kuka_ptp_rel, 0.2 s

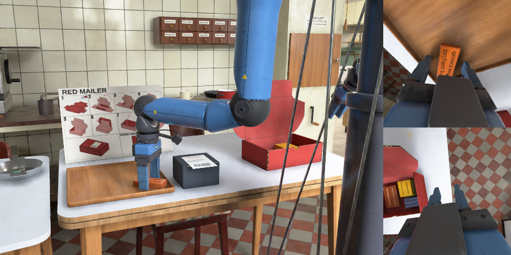R joints 25 -6 117 17 -83 -32, 476 -324 921, 52 9 -85, 16 -99 0, 36. L joints 43 -5 97 0 -92 17, 315 435 783, 0 -1 -100, 86 -50 0, 78. Torso joints 736. Base. Camera -668 563 1165, 94 -25 -22, -26 -97 0

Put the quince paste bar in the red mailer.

R: PTP_REL {A1 -0.08, A2 0.03, A3 -0.03, A4 -0.06, A5 0.01, A6 0.06}
L: PTP_REL {A1 0.03, A2 0.15, A3 -0.45, A4 0.00, A5 0.28, A6 -0.03}
